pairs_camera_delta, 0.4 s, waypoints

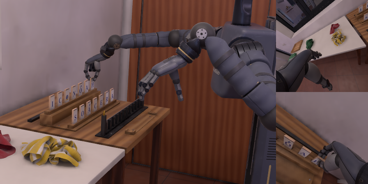R -231 -70 2309, -9 96 25, -94 -17 31, 11, tips 15 34 125, 24 60 126, 6 60 126, -10 40 66, -21 39 60. L 71 14 1391, -6 97 25, 100 5 4, 96, tips 15 12 123, 21 -106 124, 4 -106 125, -13 -107 122, -28 -104 102. Base. Camera 654, 6 -97 -25

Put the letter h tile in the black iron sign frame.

R: position x=-1 y=+11 z=+3 rotation rx=+0.0 ry=+0.1 rz=+0.0 grip=-11 thumb thumb_x=+0 thumb_y=+4 thumb_z=-1 index index_x=+0 index_y=-5 index_z=-1 middle middle_x=+0 middle_y=-4 middle_z=-1 ring ring_x=+0 ring_y=+0 ring_z=-1 little little_x=-1 little_y=+0 little_z=-1 | L: position x=+0 y=+0 z=+0 | base forward=+0 left=+0 turn_left=+0.0
